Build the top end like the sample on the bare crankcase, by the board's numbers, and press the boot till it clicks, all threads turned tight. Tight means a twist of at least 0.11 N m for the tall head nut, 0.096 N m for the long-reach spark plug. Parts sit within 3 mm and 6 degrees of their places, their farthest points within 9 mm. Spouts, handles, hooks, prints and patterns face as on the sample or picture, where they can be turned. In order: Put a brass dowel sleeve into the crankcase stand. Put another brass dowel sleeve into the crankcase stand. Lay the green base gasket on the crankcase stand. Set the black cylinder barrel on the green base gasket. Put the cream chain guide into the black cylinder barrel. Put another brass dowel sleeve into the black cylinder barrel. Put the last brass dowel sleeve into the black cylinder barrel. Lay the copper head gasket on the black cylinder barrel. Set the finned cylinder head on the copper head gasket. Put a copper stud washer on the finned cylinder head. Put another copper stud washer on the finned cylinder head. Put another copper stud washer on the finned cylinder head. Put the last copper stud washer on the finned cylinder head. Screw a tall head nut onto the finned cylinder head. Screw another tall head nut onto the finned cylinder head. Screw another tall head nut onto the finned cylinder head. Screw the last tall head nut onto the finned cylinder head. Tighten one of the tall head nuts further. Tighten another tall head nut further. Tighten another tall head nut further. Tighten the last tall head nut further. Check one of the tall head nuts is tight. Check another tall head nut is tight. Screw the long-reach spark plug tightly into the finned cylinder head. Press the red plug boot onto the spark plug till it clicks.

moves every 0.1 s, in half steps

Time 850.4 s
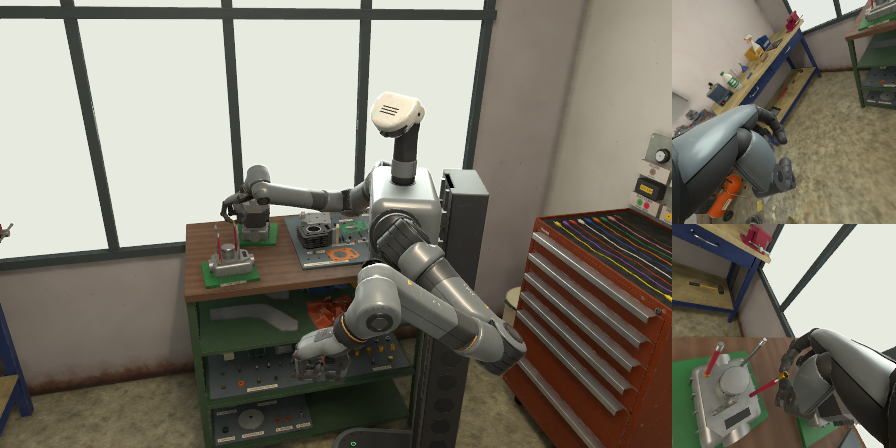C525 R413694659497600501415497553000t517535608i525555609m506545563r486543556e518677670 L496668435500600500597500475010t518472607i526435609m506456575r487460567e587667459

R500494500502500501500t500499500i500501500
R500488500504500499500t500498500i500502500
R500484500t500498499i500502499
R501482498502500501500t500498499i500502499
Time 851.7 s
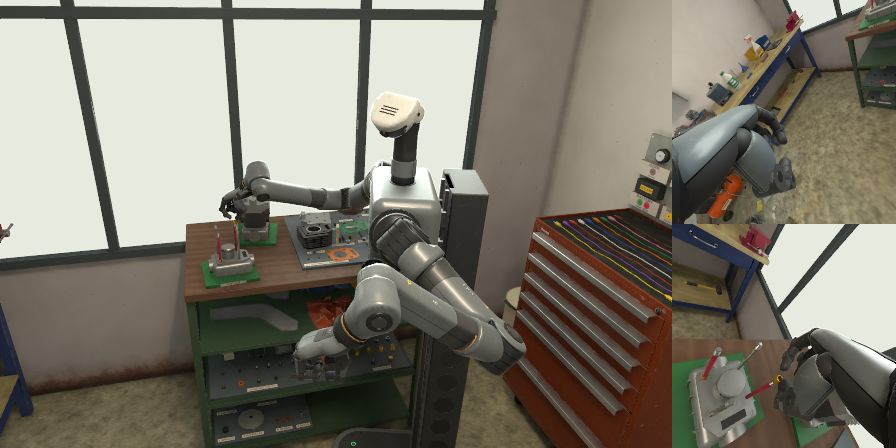C525 R413690659498600504415496553004t517532608i525560609m506544574r487540566e516676670 L496668435500600500597500475010t518472607i526435609m506456575r487460567e587667459

hold
Ri499495500
Rt500503500i499495500
Rt500503500i499495500
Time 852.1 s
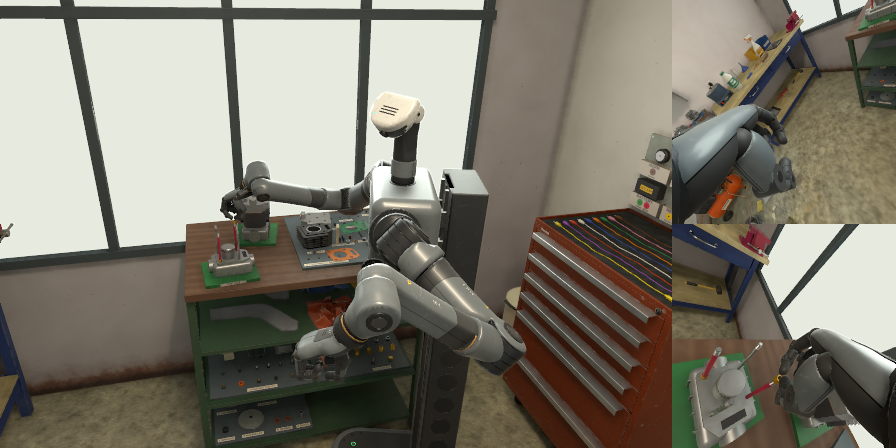C525 R413690659498600504415496553000t517536608i525554609m506543575r487540566e516676670 L496668435500600500597500475010t518472607i526435609m506456575r487460567e587667459

Rt500503500
Rt500504500
Rt500504500
R500502500t501502499i500497498m500500499
R500506500m500500497r500501498
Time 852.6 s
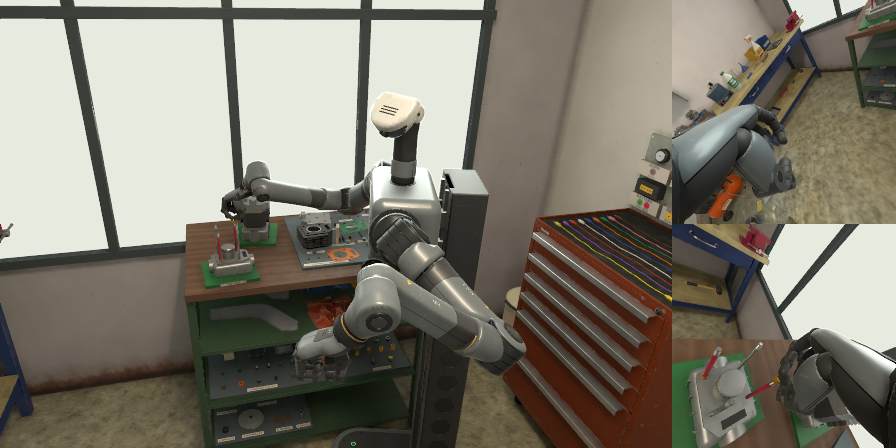C525 R413691659497600504415496553000t517540608i524551609m506544575r487540566e516676670 L496668435500600500597500475010t518472607i526435609m506456575r487460567e587667459

R500510500t501501498r500500497
R500510500m500500497r500500497
R500510500t500502499m500500497r500500497
R500512500t501504499i500496498r500501498
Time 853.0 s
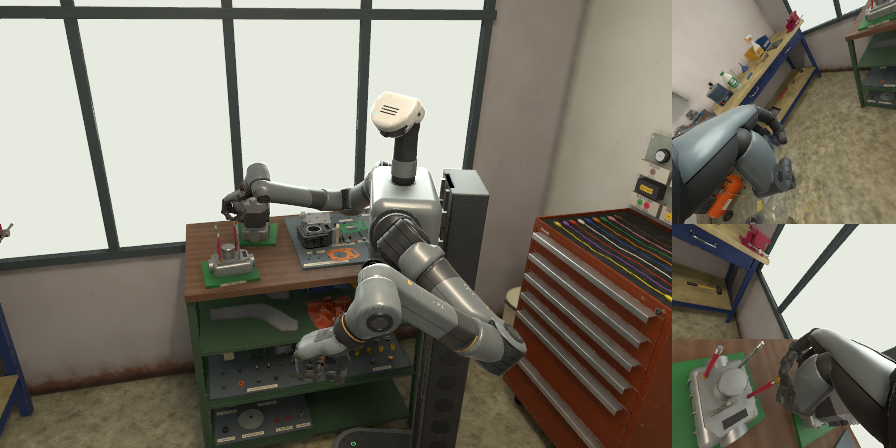C525 R413692658497600504415496553000t517539607i524550608m506544570r487540562e517677670 L496668435500600500597500475010t518472607i526435609m506456575r487460567e587667459

R499516502t501506498i500494497m500500497r500500497
R499518502m500500497r500500497
R501520504m500500497r500500497
R499522504m500500497
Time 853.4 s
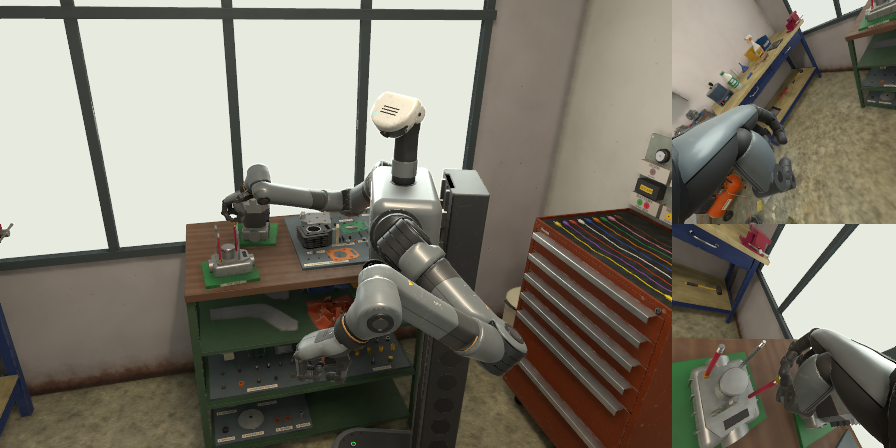C525 R413693658497600504415495553000t517540607i524550609m506544567r487541559e517677670 L497668435500600500597500475010t518472607i526435609m506456575r487460567e587667459

R499522504m500500497r500501498
R499522504
R499520504m500501498
Rr500501499
hold
Rr500501499
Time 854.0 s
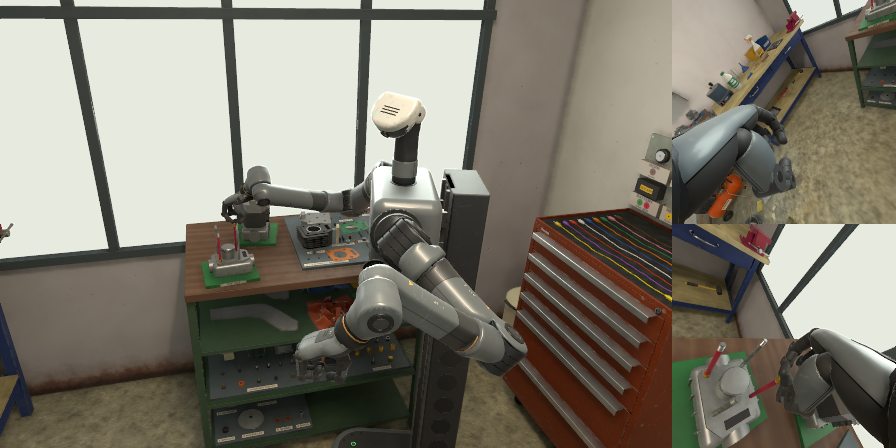C525 R413694658496600504415495553000t517540606i524550608m506545564r486543556e518678670 L497668435500600500597500475010t518472607i526435609m506456575r487460567e587667459

hold
R501512504t501504498i500496497m500500501r500500501
R501504504t500499500i500502499m500499505r500499504
R501498504494500500500t500493501i501510500m500501507r500497507
R501496504484498503500t500490502i501512501m500500509r500499506
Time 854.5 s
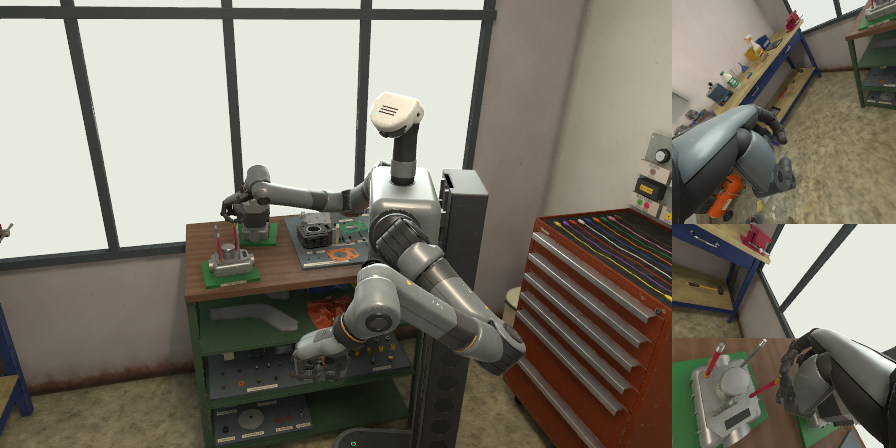C525 R413694659497600500415497553000t517536607i525556608m506545569r487541562e518678670 L496668435500600500597500475010t518472607i526435609m506456575r487460567e587667459

R501496503475498506500m500500507r500500506
R501500503466500507500r500500504
R501506503466500507500t500498500
R501510504470498507500
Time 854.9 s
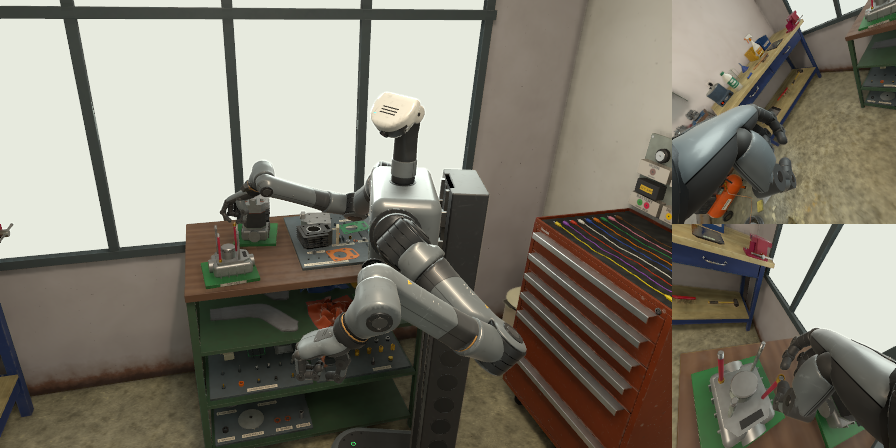C525 R413694658492598479415504552007t517530608i525563609m506544575r487541566e521681669 L496668435500600500597500475010t518472607i526435609m506456575r487460567e587667459

R501510504479500506500
R499506502490500503500
R499504497
R499500497
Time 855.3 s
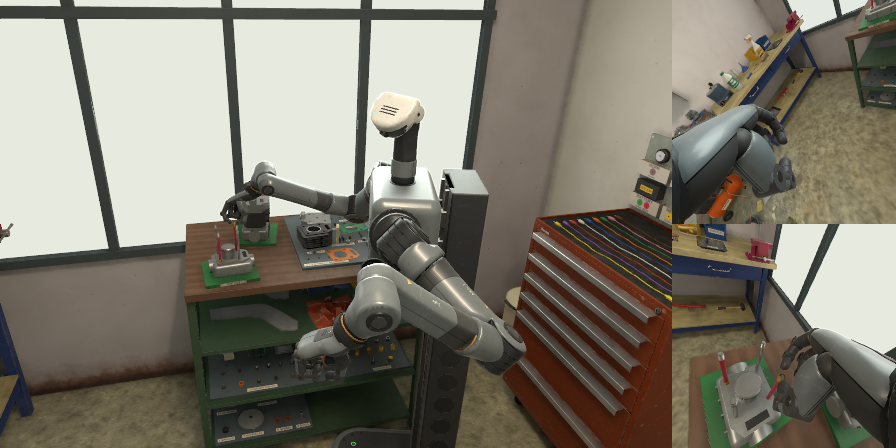C525 R413695658490595470414507551007t517530608i525563609m506544575r487540566e523683668 L496668435500600500597500475010t518472607i526435609m506456575r487460567e587667459

hold
hold
R501500503
Rt500506500i500495500
R502500501
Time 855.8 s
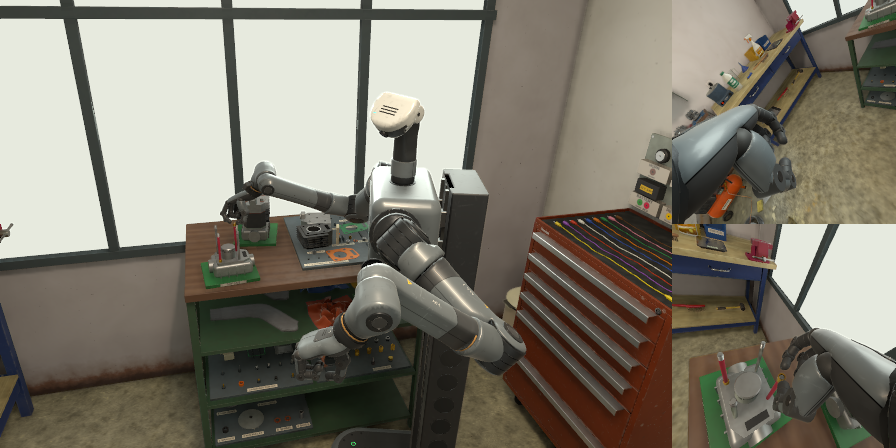C525 R413695658490595470414507551006t517531608i525562609m506544575r487540566e523683668 L496668435500600500597500475010t518472607i526435609m506456575r487460567e587667459

Ri500495500
R502502501t500498500i499495500
Ri499495500
Rt501501499i500498499
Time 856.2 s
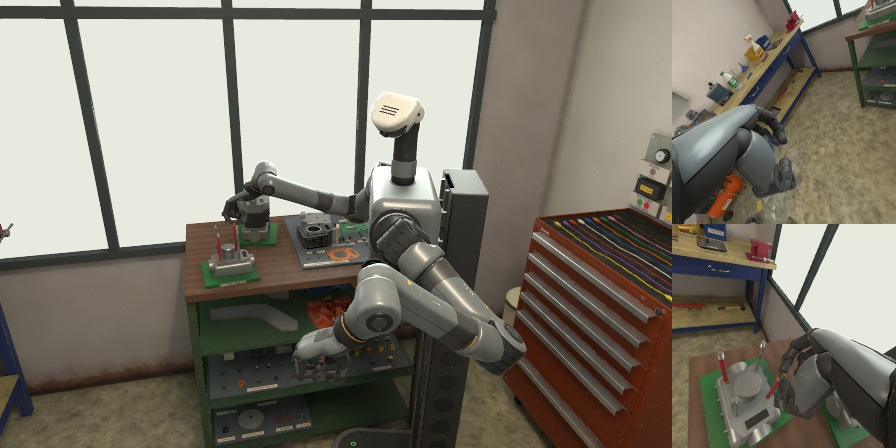C525 R413695658490595470414507551001t517532608i525556610m506544575r487540566e524683668 L496668435500600500597500475010t518472607i526435609m506456575r487460567e587667459

R500502500t501504498i500497497m500500498r500500499
R501504498t501506498i500496497r500500498
R501504498t500504499m500500497
R500506500t500505499r500500498
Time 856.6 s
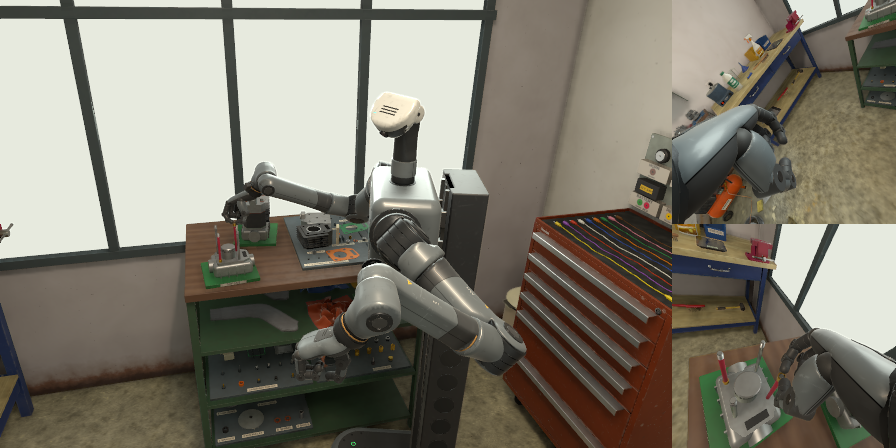C525 R413695658490595470414507551000t517534607i525556608m506544573r487540565e524683668 L496668435500600500597500475010t518472607i526435609m506456575r487460567e587667459

R500508500i500495498m500500497r500500498
R500510500t501506498i500494498r500501498
R500514500r500501498
R500518500t501507497i499493497m500500499
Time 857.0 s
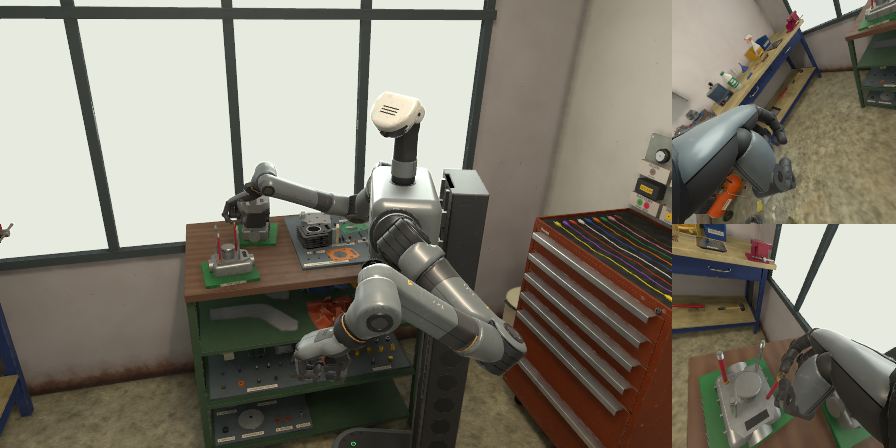C525 R413696659489595470414506551000t517534607i525555609m506544570r487541562e524683668 L496668435500600500597500475010t518472607i526435609m506456575r487460567e587667459

R500522500t501508497m500500499r500500499
R501524498r500500499
R501522496501500498500t502508498i499493497m500500499
R498528495
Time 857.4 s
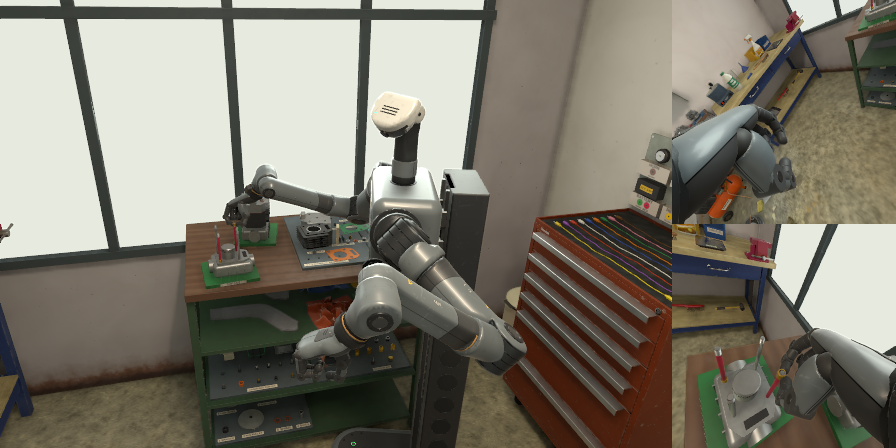C525 R413698659489595470414506551000t517536606i525554608m506544569r487541561e525683667 L496668435500600500597500475010t518472607i526435609m506456575r487460567e587667459

R498536495t502508498i500492496m500500498r500500499
R498542495
R498546495t502509497i499491495r500500498 L495500502
hold
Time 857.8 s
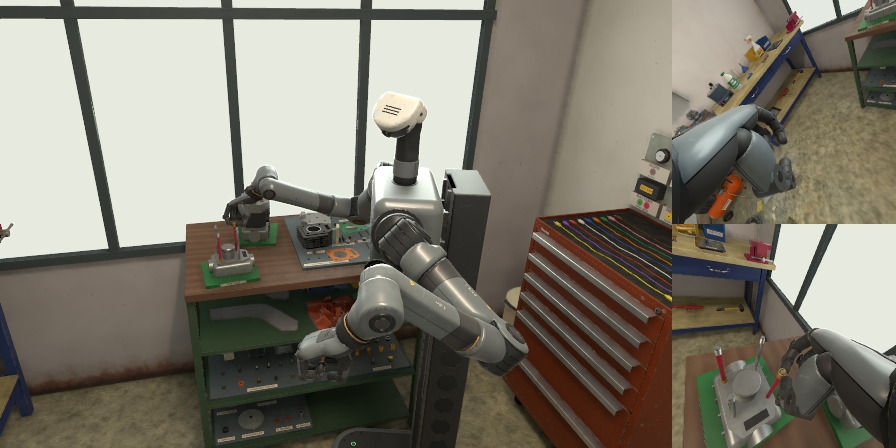C525 R413698659488595471414505551000t517536604i525554607m506544567r487541560e525684667 L497668435499600500597501475010t518472607i526435609m506456575r487460567e587667459

Rt502511498i499490496m500500499
hold
Rt502512498i499489496m500500499r500501499
R499532497499500496500t501506499i499494498
R502510501501500498500t500500499i500499500m500500501r500500501e509498505
R502500501500500500500t500499500i500501500m500500501r500499501e508494507
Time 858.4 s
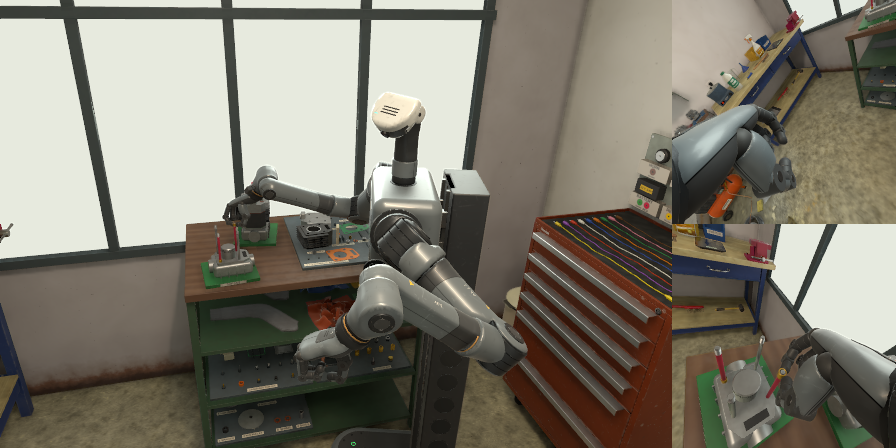C525 R413698659488595471414505551000t517535604i525554607m506544567r487542559e525684668 L497668435500600500597500475010t518472607i526435609m506456575r487460567e587667459

R502498501t500498500i500502500 L495498502
Rt500497501i500503500
Rt500497502i500503500
Rt500494502i501508501m500500503r500499503
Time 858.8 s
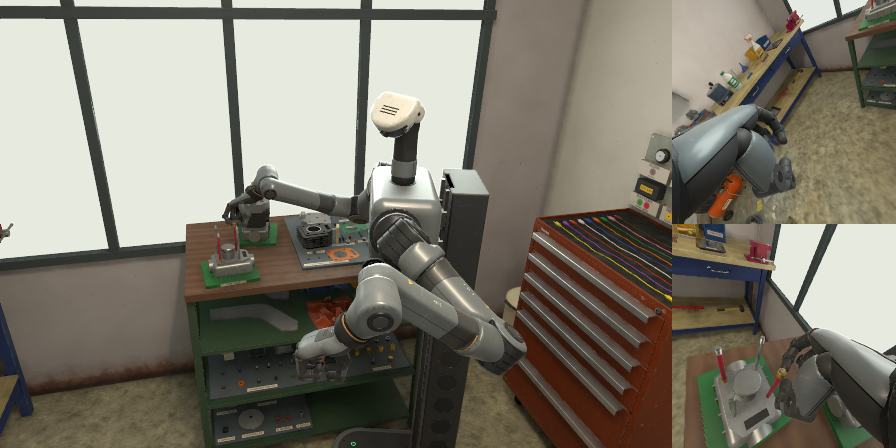C525 R413698659488595470414505551003t517532605i525558607m506544567r487541559e526683668 L497668435500600500597500475010t518472607i526435609m506456575r487460567e587667459

Ri501508502m500500505r500499505
Rt501496502m500500506r500499505
Ri500503501r500500504
Rm500500503
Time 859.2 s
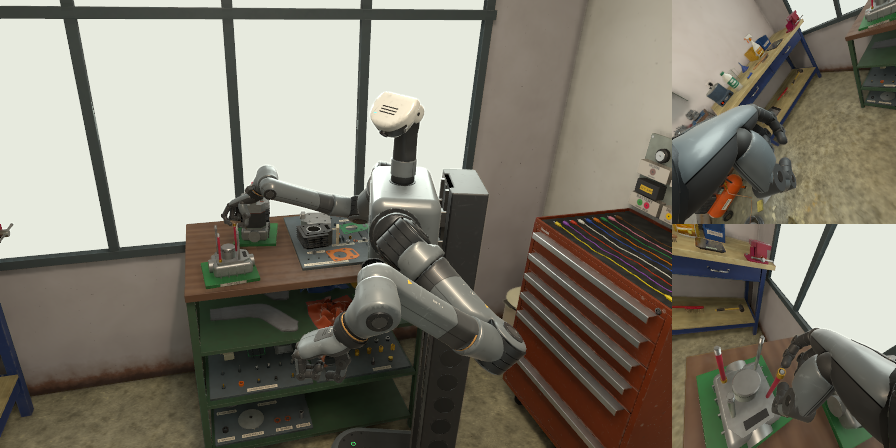C525 R413698659488595471414505551011t517527607i526565608m506544573r487540565e526683668 L496668435500600500597500475010t518472607i526435609m506456575r487460567e587667459

Rr500500502
Rt500502500i500498500
R500500500501500498500
R499500497t500507498i499494498m500500498r500500498
R497500497499500497500t499500500i500499500m500500501r500501500
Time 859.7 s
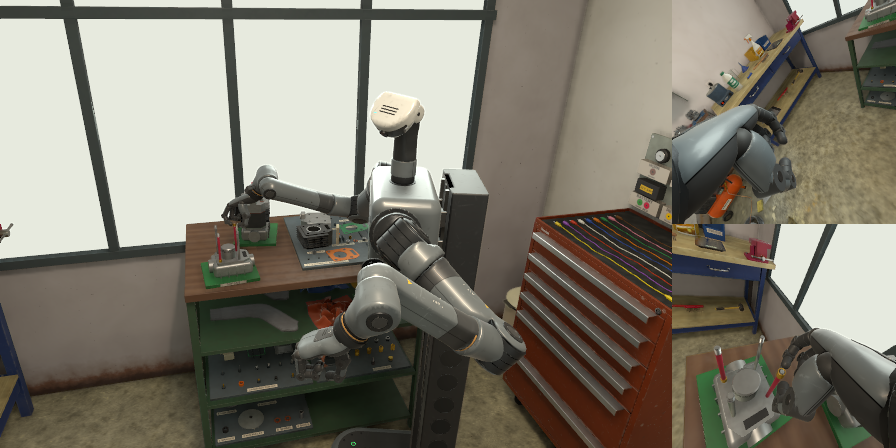C525 R413698659489595471414505551009t518529607i525564608m506544574r487540567e526683668 L496668435500600500597500475010t518472607i526435609m506456575r487460567e587667459

R497500497499500496500t501505498i500495498m500500499r500500499
R499492497t500498501i500502501m500500501r500500501
R499484497t501501500i500498500
R500484500t499498502i500503502
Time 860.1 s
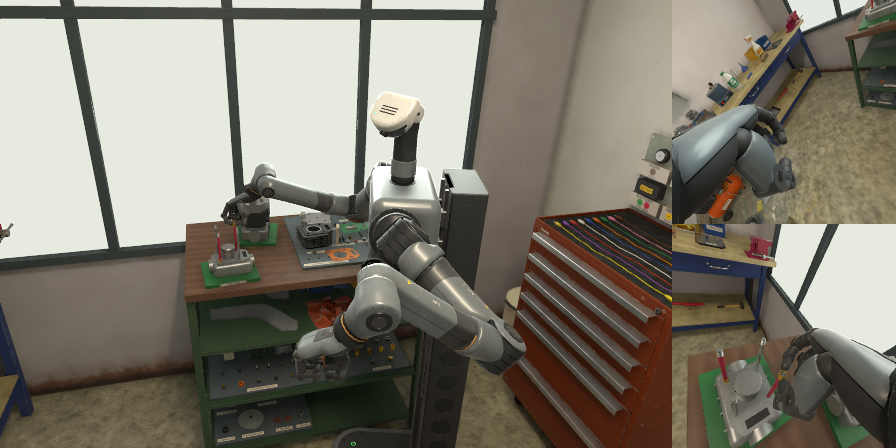C525 R413697658491595471415507551005t518531607i525561608m506544574r487540566e524682668 L496668435500600500597500475010t518472607i526435609m506456575r487460567e587667459

R500492500t500499501
R500498500i500502501
R499500502
hold
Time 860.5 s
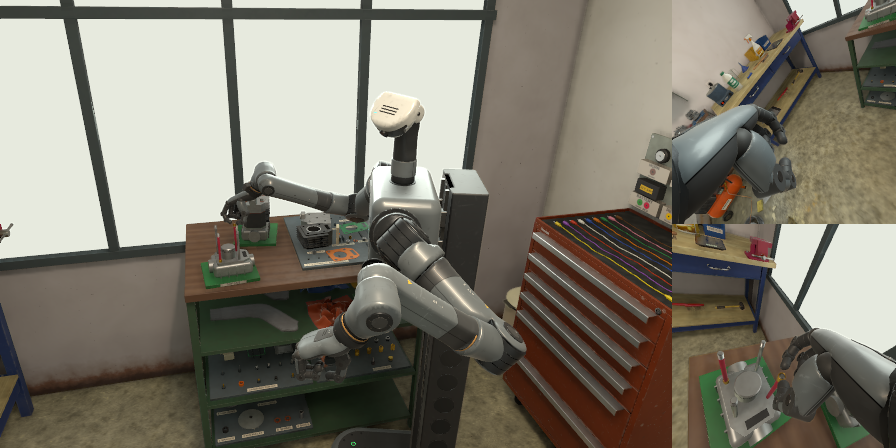C525 R413695658490595471415507551006t518530608i525563609m506544575r487540566e524682668 L496668435500600500597500475010t518472607i526435609m506456575r487460567e587667459

hold
Rt500503500i500497500
Rt500506500i500495500
Ri500495500
Rt500499500i500495500
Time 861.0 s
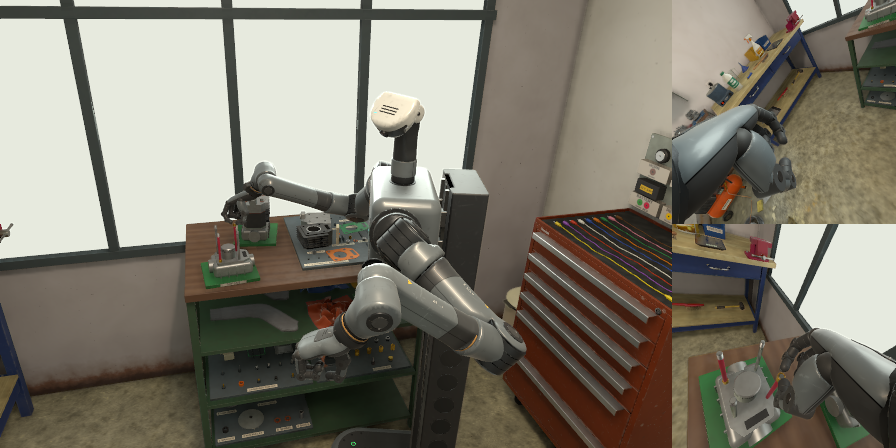C525 R413695659490595471415507551002t517533608i525559609m506544575r487540566e524682668 L496668435500600500597500475010t518472607i526435609m506456575r487460567e587667459

Ri500495500
R498502499i500495500
R498504499t500503498i500497498
R501504498t501511495i499492494m500500497r500500498
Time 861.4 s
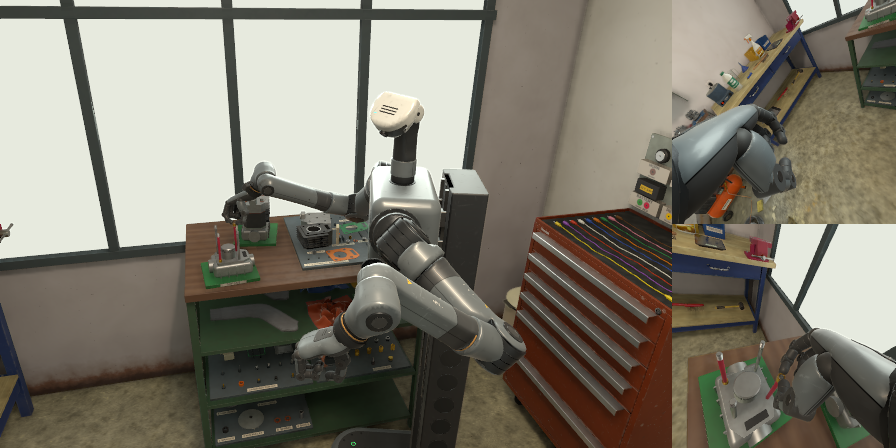C525 R413696659490595471415507551001t517532608i525554609m506544575r487540566e523682668 L496668435500600500597500475010t518472607i526435609m506456575r487460567e587667459

R503504499t502517492i499488491r500500497
R501506498m500500497
R500510500t503516492i499487491m500500497r500500497
R500512500i499486490m500500497r500500497
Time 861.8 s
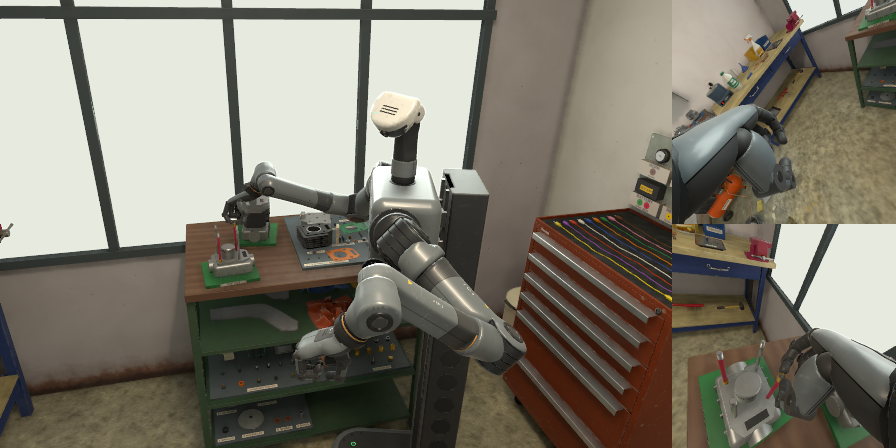C525 R413696658490595471415507551000t516533607i525555608m506544571r487540563e524682668 L496668435500600500597500475010t518472607i526435609m506456575r487460567e587667459

R500516500t504517491m500500497
R500520500m500500497r500500497 L497500501
R502526501
R502528501i499486491m500500497r500501497
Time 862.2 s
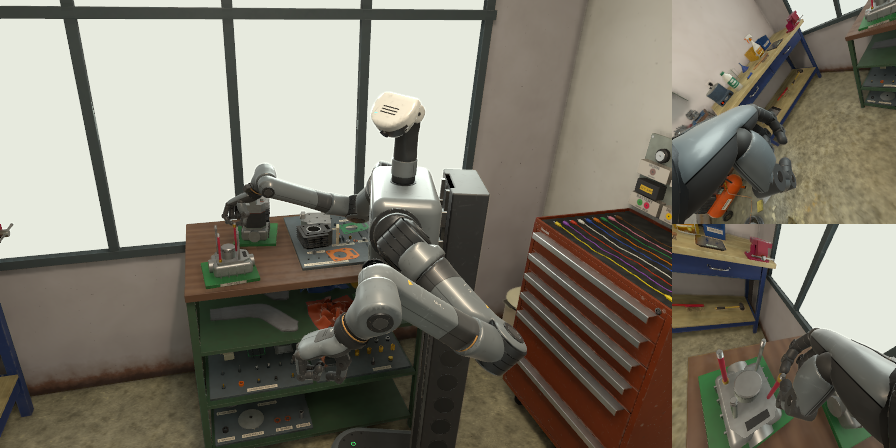C525 R413698658490595471414507551000t515534607i525555608m506544567r487540560e524683668 L496668435500600500597500475010t518472607i526435609m506456575r487460567e587667459

R502528501
R501526498
R501526496t505515493i499486491m500501498r500501499
R503522491500498500500t504510496i499488493r500501499
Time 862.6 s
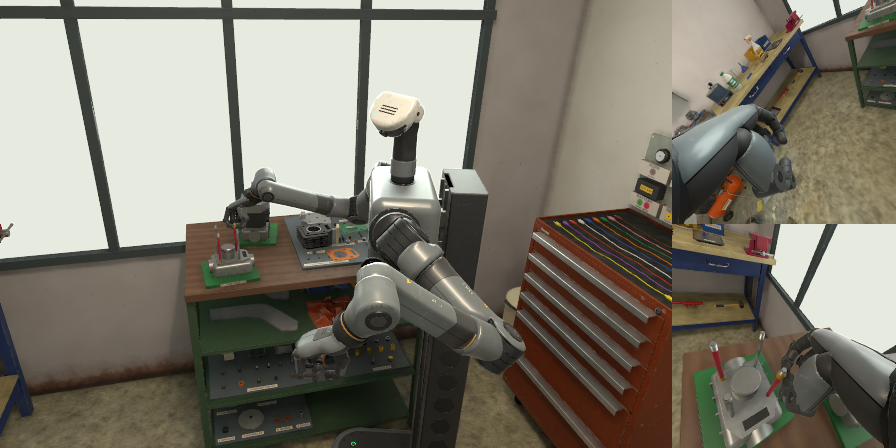C525 R413702659490595470415507552000t516542603i524551606m506544565r487542558e525684667 L496668436500600500597500475010t518472607i526435609m506456575r487460567e587667459

R503512491i499487493r500501499
R503506492t504510495i499486492r500501499 L503500497
Rt504510495
Rt504511494i499485491
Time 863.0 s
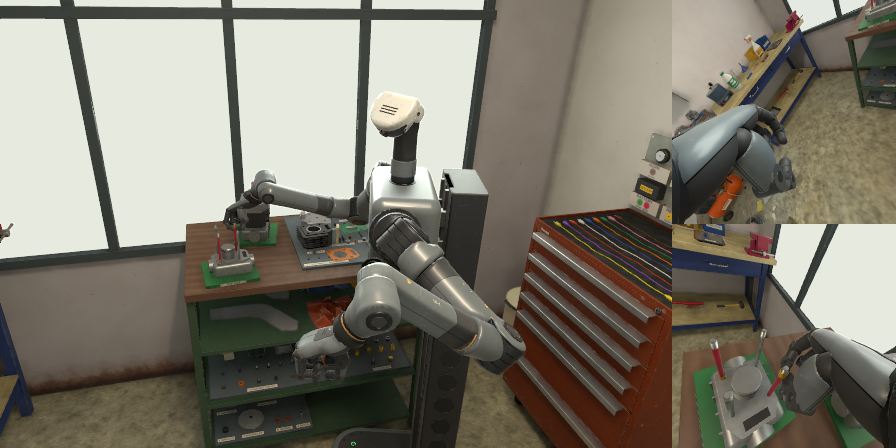C525 R412703659490595470414507551000t516543605i524550607m506545564r486543556e525684667 L496668435500600500597500475010t518472607i526435609m506456575r487460567e587667459

Ri499486491
R503502497t503505497i499493495m500499502r500499502
R504498499500500500500t502493502i501506499m500498507r500497506
R504496501t500484504i501515502m500500508r500498506
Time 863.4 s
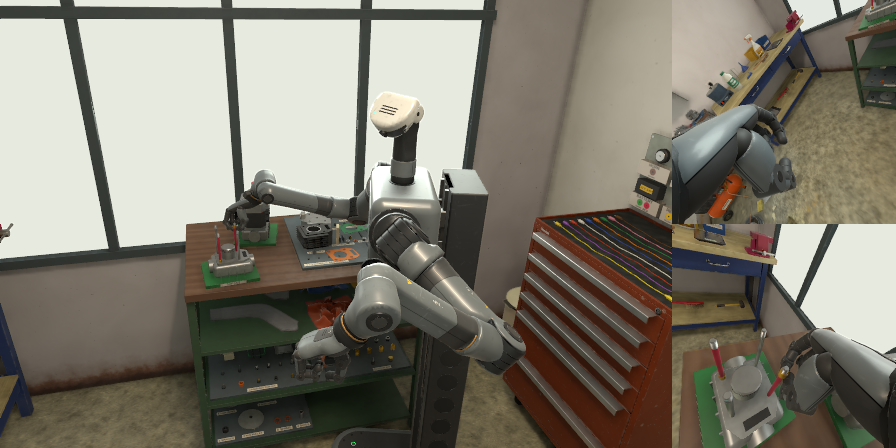C525 R412703659490595470414507551000t516543604i524552607m506543568r487541560e525684667 L496668435500600500597500475010t518472607i526435609m506456575r487460567e587667459

Rt500483504i501516502m500501507r500499506 L500500500
Rt501485504m500500506r500500506
Rt501494500r500500504
hold
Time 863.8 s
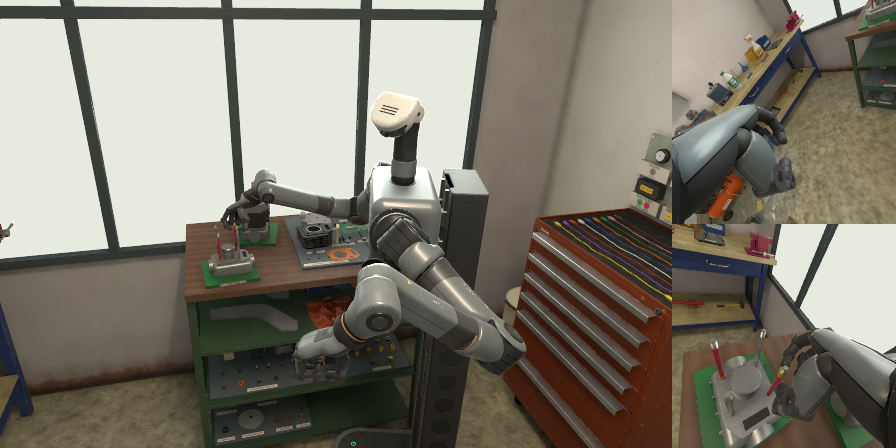C525 R413703659490595470414507551012t517526609i526566609m506544575r487540566e526684667 L496668435500600500597500475010t518472607i526435609m506456575r487460567e587667459

hold
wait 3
R501500498t501501500i500499500
R501500496t501505498i500495498m500500498r500500499
R502500494t501502500i500498500m500500499r500499500
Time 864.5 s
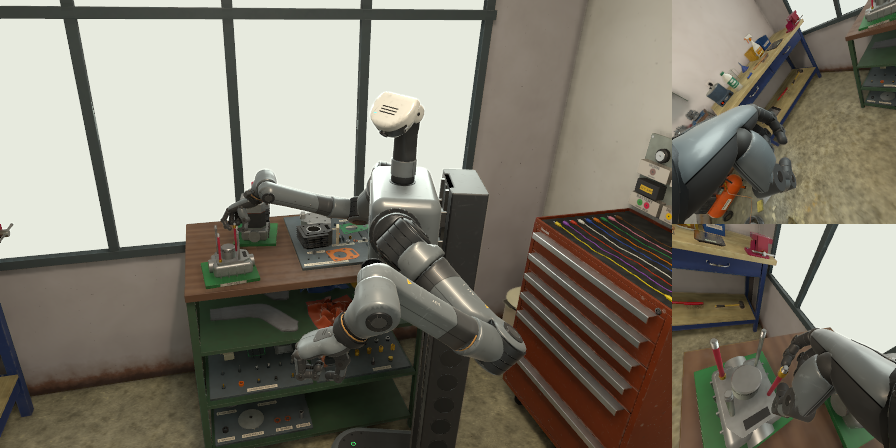C525 R413703659490595470414507551010t517528608i526565609m506543575r487540566e526684667 L496668435500600500597500475010t518472607i526435609m506456575r487460567e587667459

R502498494t501504499i500497499r500500499
R501490496t501509497i500492497m500500498r500500498
R500482500t500499500i500499500m500500501r500500501
R499478502t500503499i500495499m500500499r500500499
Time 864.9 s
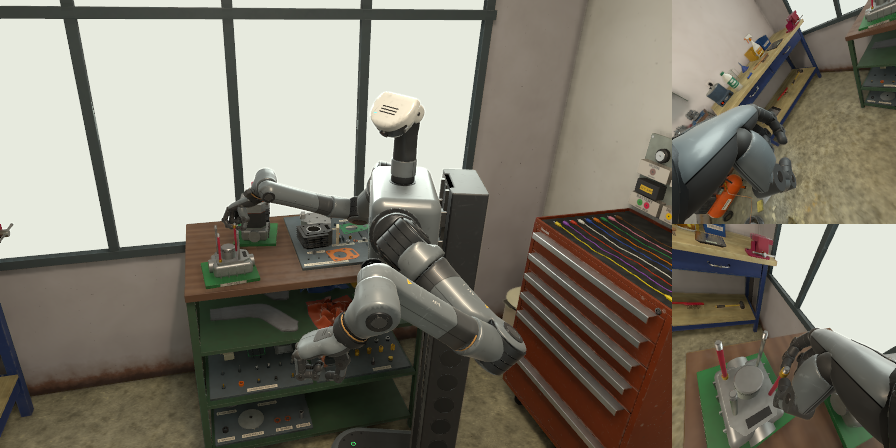C525 R413701658490595471414507551001t518533606i525558607m506543573r487540565e525684667 L496668435500600500597500475010t518472607i526435609m506456575r487460567e587667459

R498478499t499496502i500504503m500500502r500500502
R500486500t499498501r500500501
R498492499
Ri500502500
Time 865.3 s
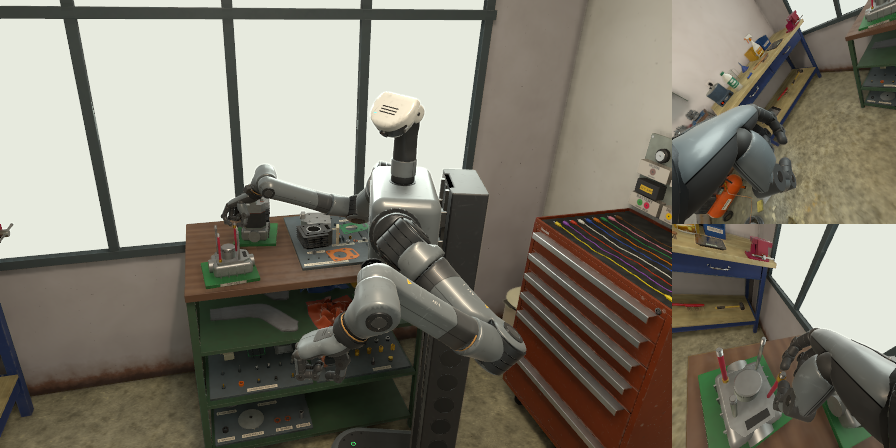C525 R413697658490595470414507551006t517530607i525562609m506543575r487540567e524683668 L496668435500600500597500475010t518472607i526435609m506456575r487460567e587667459

R502500501
R502500501
hold
Rt500504500i500497500
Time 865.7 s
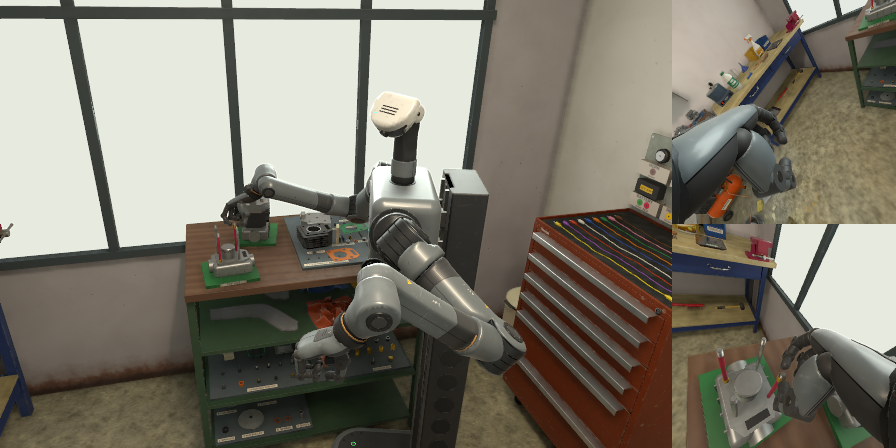C525 R413697658490595470414507551007t517530608i525563609m506543575r487540567e524683668 L496668435500600500597500475010t518472607i526435609m506456575r487460567e587667459

Rt500506500i499495500
hold
Rt500498500i499495500
Ri500495500
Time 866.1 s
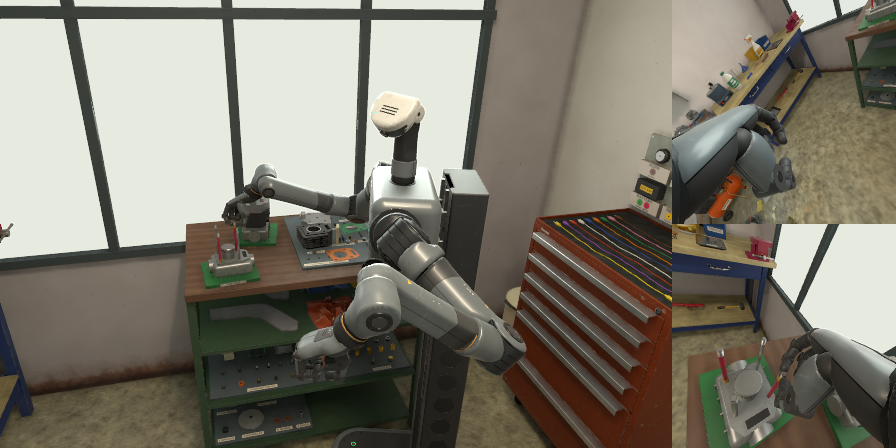C525 R413697658490595471414507551001t517533608i525557609m506543575r487540567e524683668 L496668435500600500597500475010t518472607i526435609m506456575r487460567e587667459

Ri500495500
Rt501503499i500497498m500500499
Rt502511496i500492494m500500497r500500498
Rt503517492i499487490r500500497
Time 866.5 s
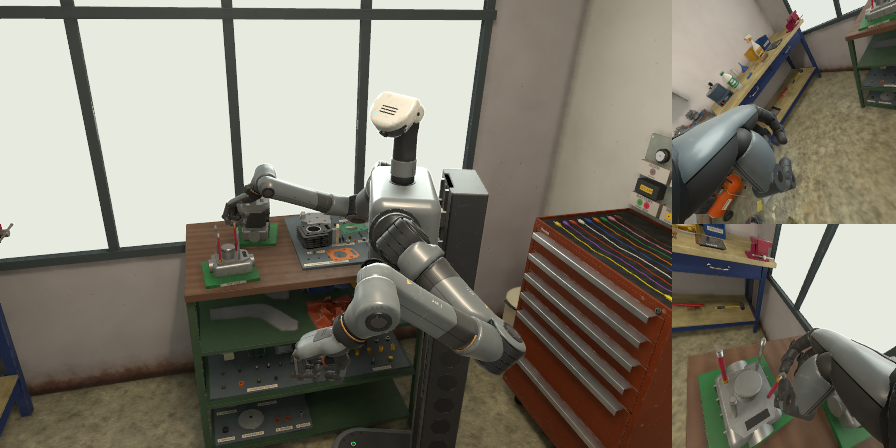C525 R413697658490595470414507551000t517533607i525555609m506544573r487540566e524683668 L496668435500600500597500475010t518472607i526435609m506456575r487460567e587667459

Rm500500497
Rt501510495i499490494m500500497r500500497
Rt501508496i499493495m500500497r500500497
Rt501507497i499494496m500500497r500500497
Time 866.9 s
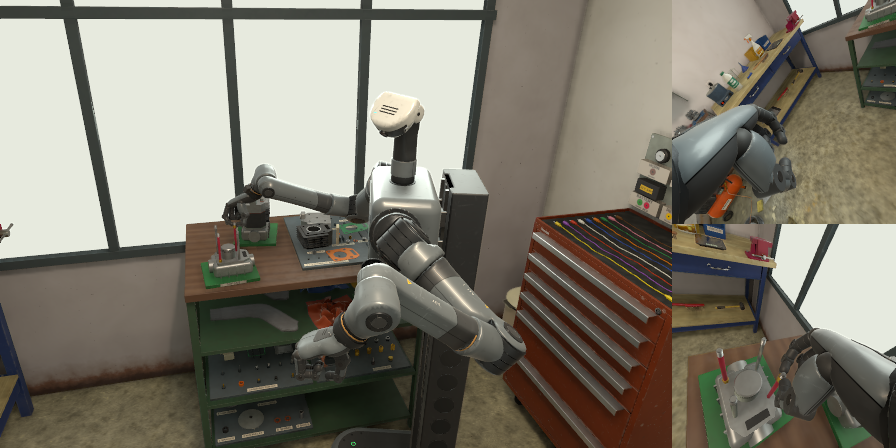C525 R413697658490595470414507551000t517534607i525555609m506544570r487540562e524683668 L496668435500600500597500475010t518472607i526435609m506456575r487460567e587667459

Rm500500497r500500497
R500502500m500500497r500500497
hold
R500504500m500500497r500501498
R500506500
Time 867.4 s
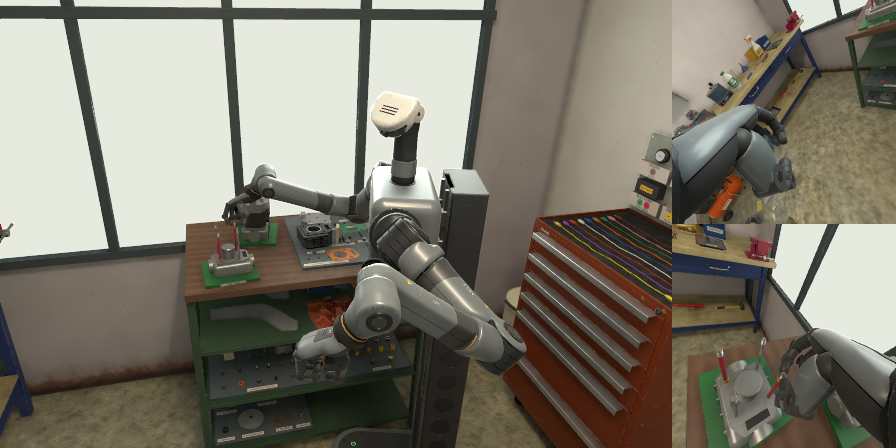C525 R413697658490595471414507551000t517534607i525555608m506544565r487541558e524683668 L496668435500600500597500475010t518472607i526435609m506456575r487460567e587667459

R500508500t502508496i500492495m500501498r500501499
R500510500t502510495i499490494r500501499
R500514500t502512494i499489493m500501499r500501499
R500518500t503514494i499487492r500501499
R502522501t503516493i499486491
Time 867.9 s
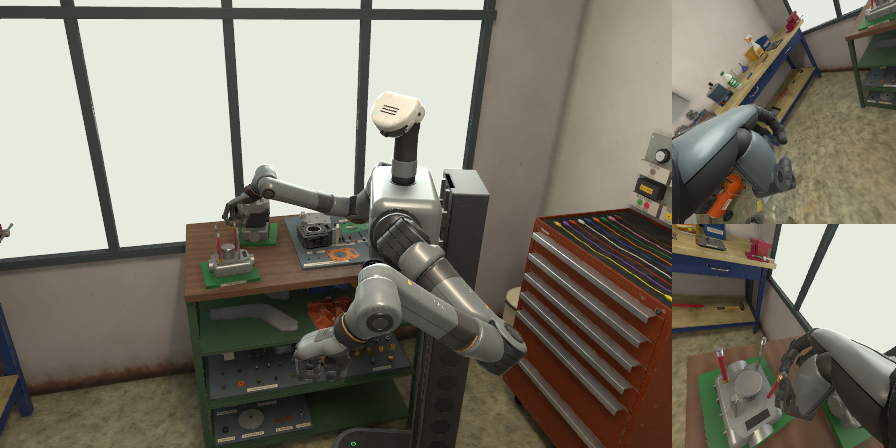C525 R413698658489595471414506551000t517534607i525555608m506545564r487542557e525683668 L496668435500600500597500475010t518472607i526435609m506456575r487460567e587667459

R502524501t503516492i499485490
R500528500
R500530500
R502530501499500497500
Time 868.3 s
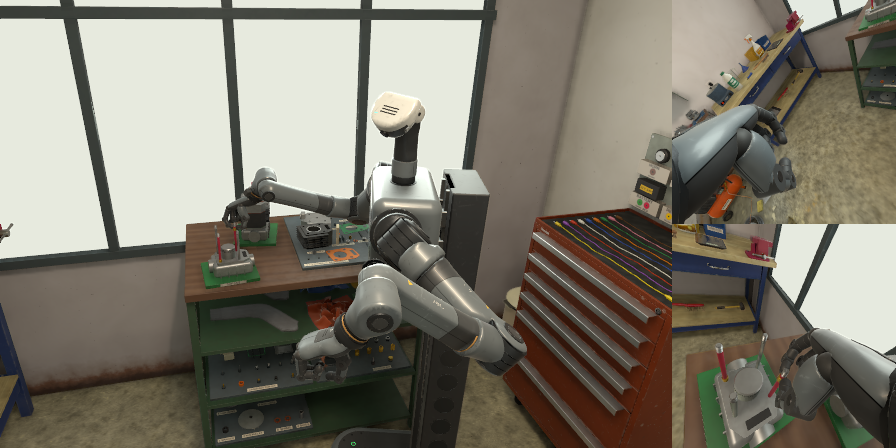C525 R413701658489595471414506551000t516534607i525555608m506545564r486542556e525684667 L496668435500600500597500475010t518472607i526435609m506456575r487460567e587667459

hold
R502518501
hold
hold
R500506500t503513494i499489493r500501500
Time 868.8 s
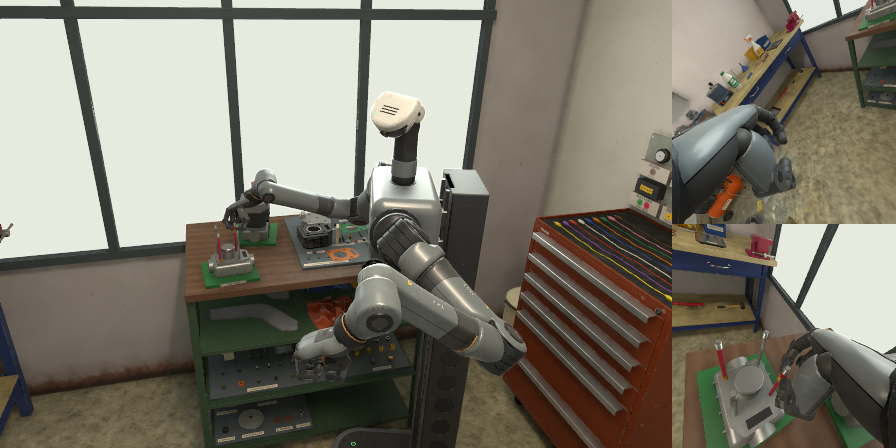C525 R413702658489595470414506551000t516534607i525555608m506545564r486542556e526684667 L496668435500600500597500475010t518472607i526435609m506456575r487460567e587667459

R500498500t503509496i500492496
R500490500t502507497i499494497
R500484500t502504498i500496498
R500484500t502501499i500499499
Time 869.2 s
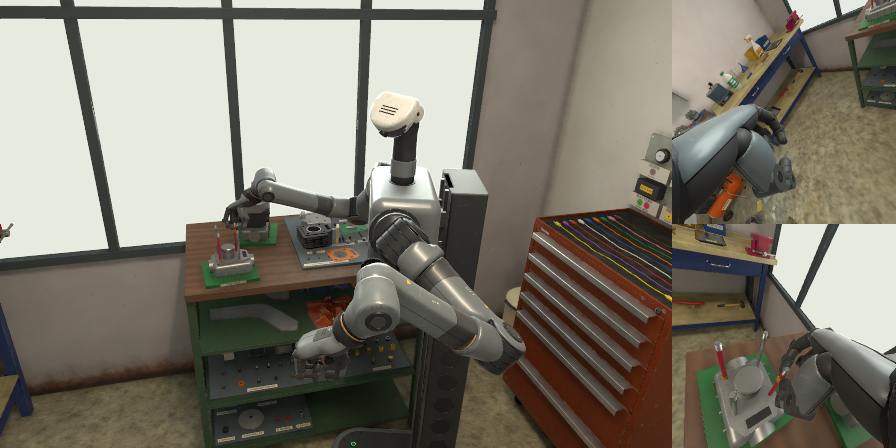C525 R413701658491595470414508551000t517534607i525555609m506545564r486543556e525684667 L496668435500600500597500475010t518472607i526435609m506456575r487460567e587667459

R500492500t502500499m500500502r500499502
R500504500t501502500i500499500m500499503r500498503
R499514497t500502500i500498500m500499504r500498503
R499526497r500499502
